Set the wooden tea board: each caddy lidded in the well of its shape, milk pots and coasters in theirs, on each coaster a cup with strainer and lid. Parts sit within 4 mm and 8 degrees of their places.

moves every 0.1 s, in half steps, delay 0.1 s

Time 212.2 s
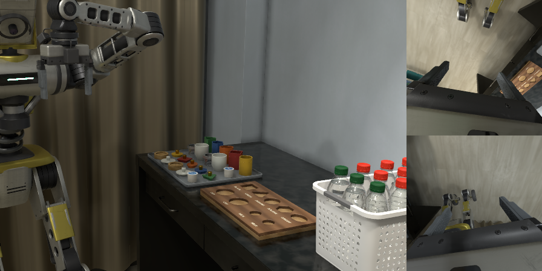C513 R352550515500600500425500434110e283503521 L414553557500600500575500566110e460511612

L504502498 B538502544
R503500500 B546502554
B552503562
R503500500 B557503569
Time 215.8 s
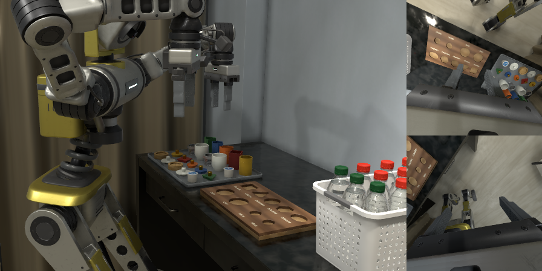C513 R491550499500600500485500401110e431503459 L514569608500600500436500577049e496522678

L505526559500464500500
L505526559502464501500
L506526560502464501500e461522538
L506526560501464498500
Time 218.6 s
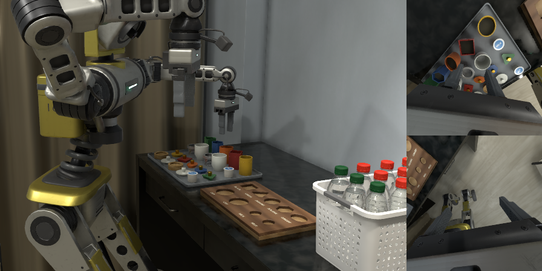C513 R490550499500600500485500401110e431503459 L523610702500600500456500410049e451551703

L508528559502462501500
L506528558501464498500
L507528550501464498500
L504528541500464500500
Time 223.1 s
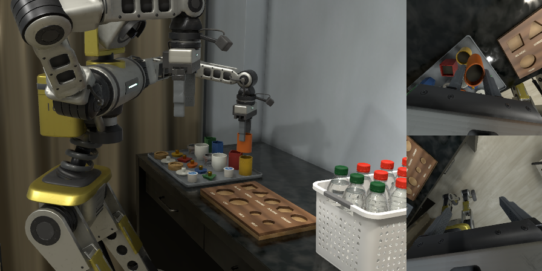C513 R490550499500600500485500401110e431502459 L541609665500600500452500412039e475544697

L533514399500518500500e569490463
L531512398500518500500e569488457
L531512398498518499500e569488450
L531512398498518499500e568494444
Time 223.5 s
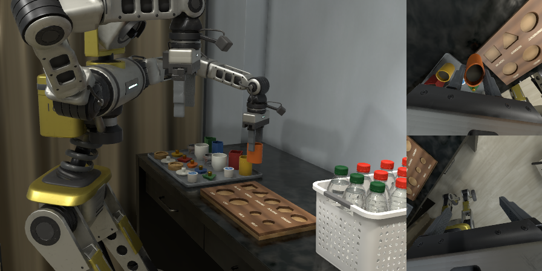C513 R491550499500600500485500401110e431503459 L548612645500600500442500418039e491542687

L531514398500520500500
L533514399500520500500
L534514397500518500500
L532512396498518499500
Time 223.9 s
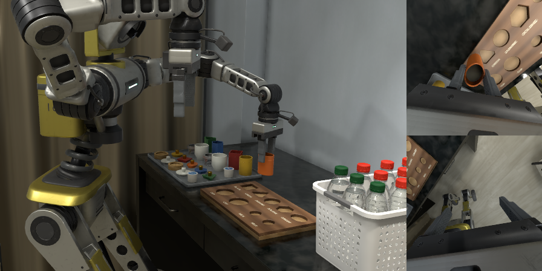C513 R491550499500600500485500401110e431502459 L556615620500600501430500429039e506542672

L531512398498518499500
L533512399498518499500
L531514398500518500500
L531514398500518500500
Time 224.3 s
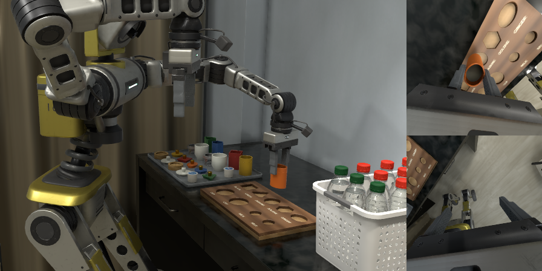C513 R491550499500600500485500401110e431502459 L562618600499600500422500438039e516546653

L533514399498518499500
L531516400500518497500
L528516411501520498500
L525516426500518500500
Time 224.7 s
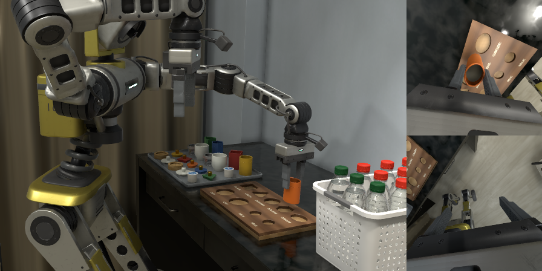C513 R491550499500600500485500401110e431502459 L568622579499600500414500449039e520551630

L516518449498516499500
L510518470500512497500
L507510488
L504502495500502500500
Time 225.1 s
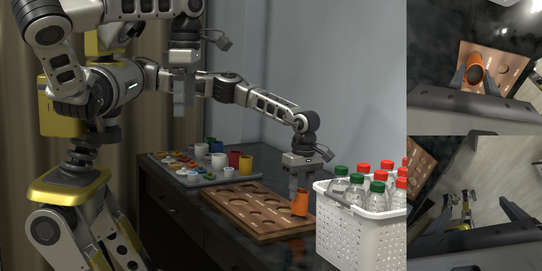C513 R491550499500600500485500401110e431502459 L571625571500600500410500457039e519554619

hold
hold
hold
L499506502
L499512502500498500500
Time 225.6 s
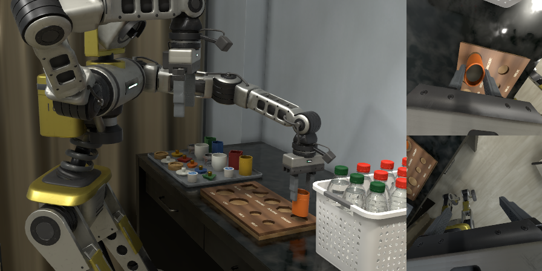C513 R491550499500600500485500401110e431502459 L571625571500600500410500457039e519555618

L500514500
L501514498
L500514500
L500512500
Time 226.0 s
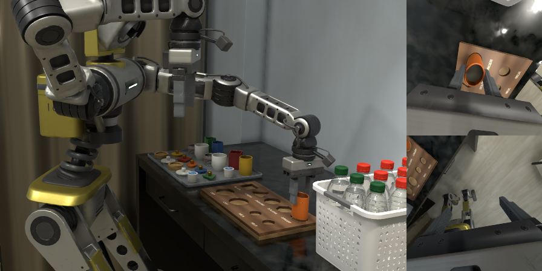C513 R491550499500600500485500401110e431502459 L571628571500600500410500456039e518557617

L500510500
L500508500
hold
L500502500
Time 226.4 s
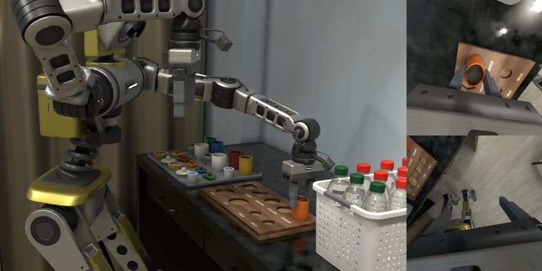C513 R491550499500600500485500401110e431502459 L571630571500600500410500456039e518558617

L500500500
hold
hold
L500500500500500500510
hold
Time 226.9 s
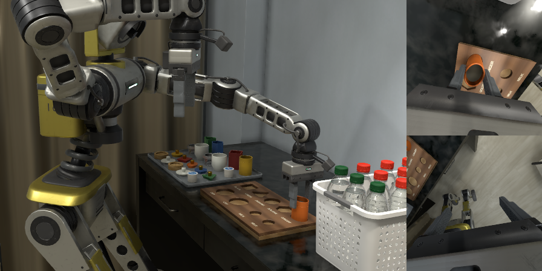C513 R491550499500600500485500401110e431502459 L571631571500600500410500456049e518558617

hold
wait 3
L500478500
L500456503
L495440516
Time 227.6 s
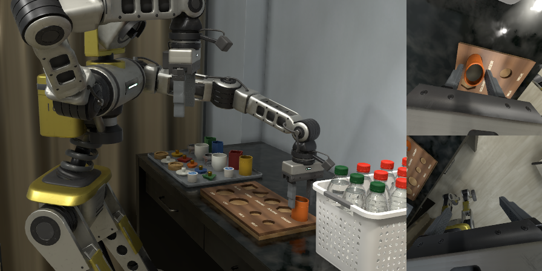C513 R491550499500600500485500401110e431502459 L571627571500600500410500457049e519555618

L490436533
Re502500501 L480446563500498500500e506450588
L470466588500494500500
L466484603500490500500
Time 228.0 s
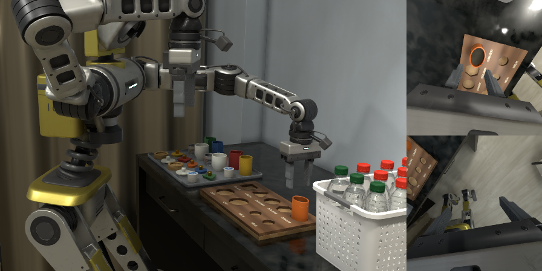C513 R491550499500600500485500401110e431503459 L568615581501600500410501455049e519545637

L467496606499490502506
L467502606500490503500
L464504606500488503500
L465502604502488501500
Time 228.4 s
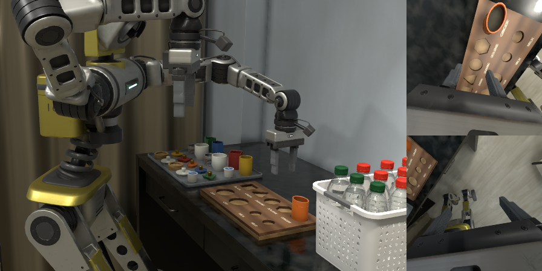C513 R491550499500600500485500401110e431503459 L560614604500600500414500449055e513543660

L467502606502488501500
L467504606502488501500
L467504606500490500500
L465502604500490500500e438500571
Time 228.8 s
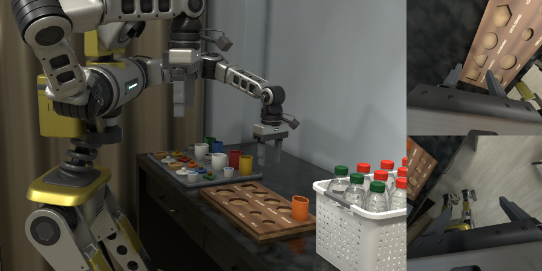C513 R491550499500600500485500401110e431503459 L552615626500600500419500441055e501543678

L465502604500488500500e436500564
L465502604500488503500e433504557
L465504604500490503500e428510553
L465502604500490500500e425510548
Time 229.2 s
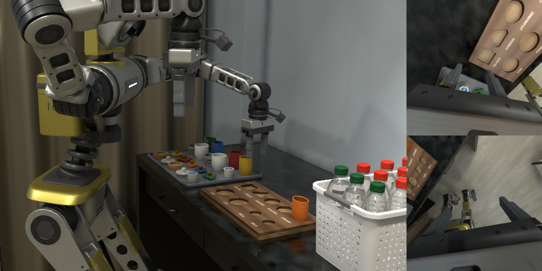C513 R490550499500600500485500401110e431503459 L545615649500600500424500435055e486544692

L465502604500488500500
L467502606502488501500
L468502604502488501500
L466502603500488500500
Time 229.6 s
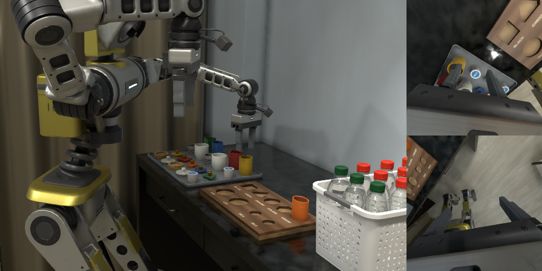C513 R491550499500600500485500401110e431502459 L537616672500600500430500428055e470546699

L467502606500488500500
L467502606502490501500
L465502604502490501500
L465502604500488500500
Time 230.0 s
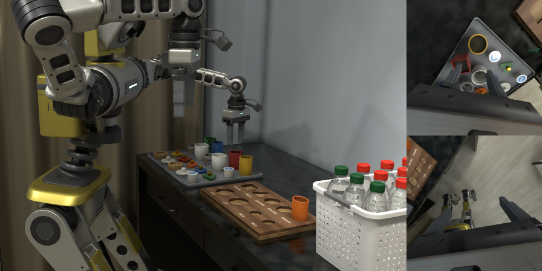C513 R491550499500600500485500401110e431502459 L530616695500600500436500423055e458548702

L468502604501488498500
L468504604501488498500
L466504603502488501500e484508501
L469506592502490501500e493506500
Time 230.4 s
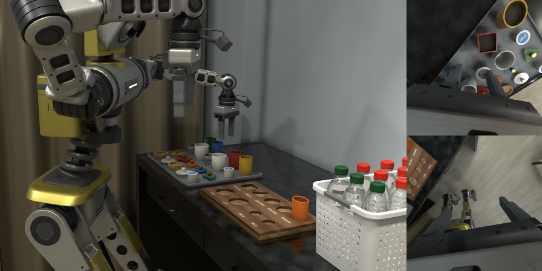C513 R491550499500600500485500401110e431503459 L522617717500600500444500417055e452550703

L475508579500490500500e500504497
L480512558500490500500
L488516539503492500500
L495512519
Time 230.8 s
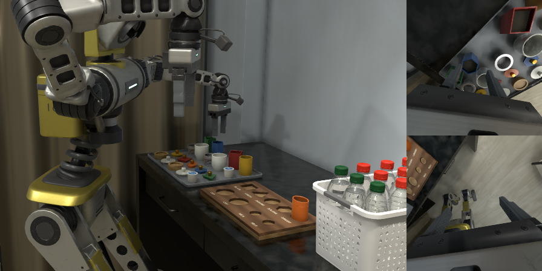C513 R491550499500600500485500401110e431503459 L517619733500600499450500413055e453550703

hold
L500500500500500500500
hold
hold
L500516500
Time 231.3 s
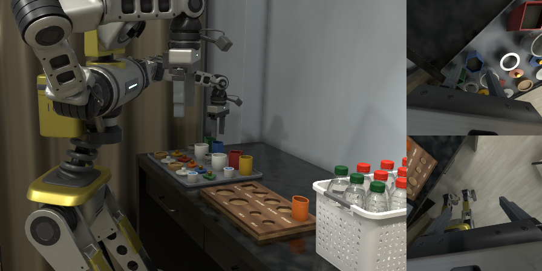C513 R491550499500600500485500401110e431503459 L516620734500600500451500413055e453550703

L500532500
L502544501
L502548501
L500540500
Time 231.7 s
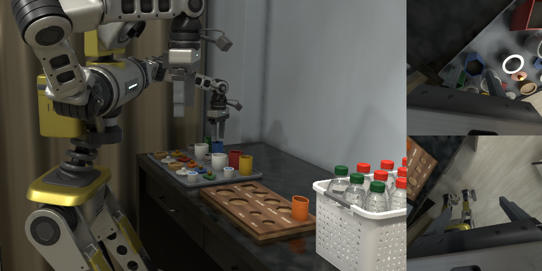C513 R491550499500600500485500401110e431503459 L516627734500600500451500413055e456550703

L500526500
L500514500
L500508500
L501504498
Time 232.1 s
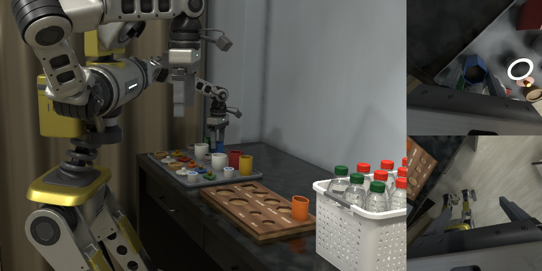C513 R491550499500600500485500401110e431503459 L516633734500600500451500413055e458550702

hold
hold
hold
L500500500500500500487
hold
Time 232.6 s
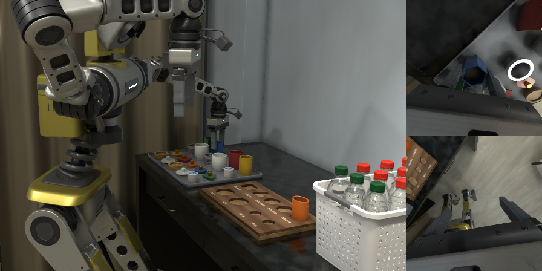C513 R491550499500600500485500401110e431503459 L517633734500600500451500413046e458550702

hold
hold
L500500500500500500496
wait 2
L500484500
L500466500
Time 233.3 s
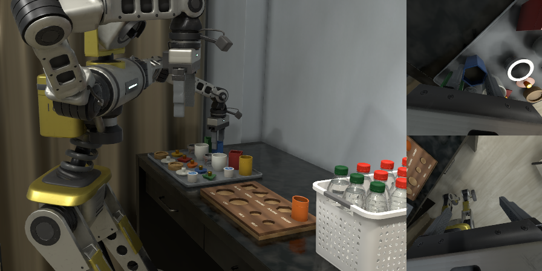C513 R491550499500600500485500401110e431503459 L517632734500600500451500413046e458550702

L500444500500504500500
L501428496500506500500
L507418478500508500500
L513418454499510502500
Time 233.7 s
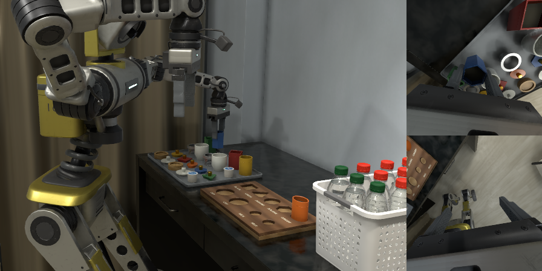C513 R491550499500600500485500401110e431503459 L517617732501600500447501415046e452550703

L522440429499510502500
L530468409500510500500
L533490399500510500500
L532500396499510502500
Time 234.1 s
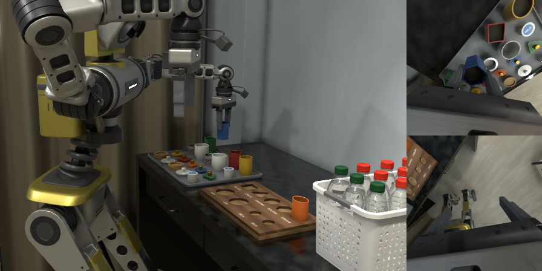C513 R491550499500600500485500401110e431502459 L523608714500600501441501419046e452549703

L531506395499512502500
L532506396498512499500
L532504396498510499500
L533504394497510500500
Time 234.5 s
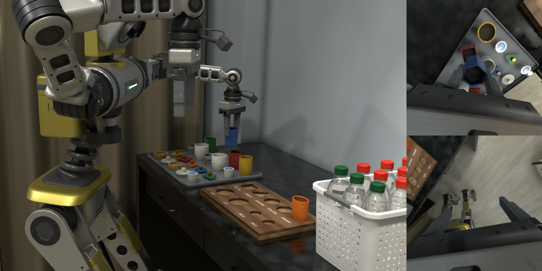C513 R491550499500600500485500401110e431502459 L530610692500600500435500424046e459548702

L532506396500510500500
Re500500500 L532506396500510500500e562484482
L532504396500512500500
L534502397498512499500
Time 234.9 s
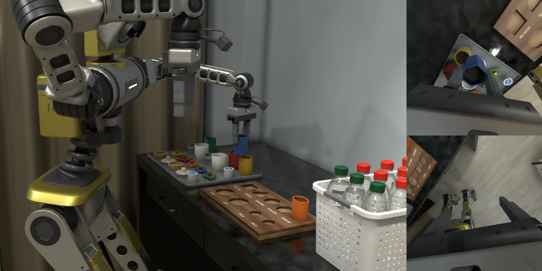C513 R491550499500600500485500401110e431502459 L537611669500600501429501430046e472545698

L531508398497510500500
L531506398500510500500
L532504396500510500500
L532504396500510500500
